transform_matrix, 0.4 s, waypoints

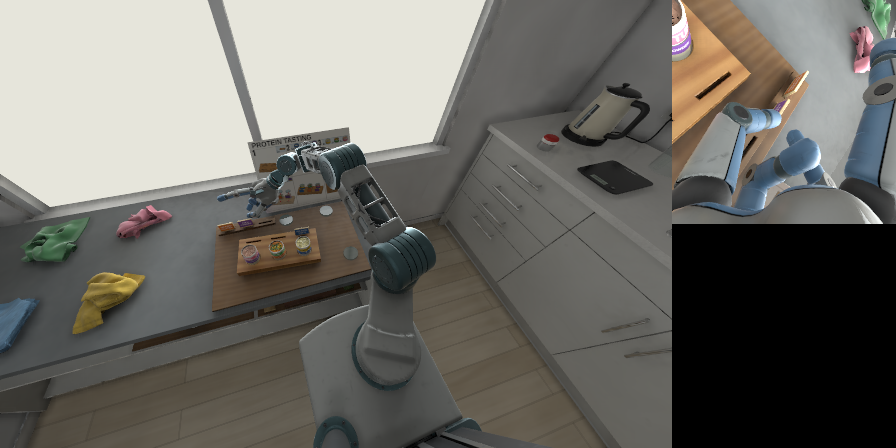R 666 273 104, 3 71 -70, 100 -5 0, 17, tips 0 -18 157, 116 0 144, 0 18 157, 23 0 99. Base. Camera 11 139 765, 58 -20 -79, -32 -95 0
matrix: 0.037 0.999 0.034 0.666 0.704 -0.050 0.709 0.273 0.710 -0.003 -0.705 0.104; gripper: 0.017; thumb: 0.000 -0.018 0.157; index: 0.116 0.000 0.144; middle: 0.000 0.018 0.157; ring: 0.023 0.000 0.099
base: 0.000 0.000 0.000

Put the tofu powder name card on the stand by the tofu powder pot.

matrix: 0.032 0.999 0.039 0.667 0.706 -0.050 0.707 0.291 0.708 0.005 -0.706 0.059; index: 0.117 0.000 0.144
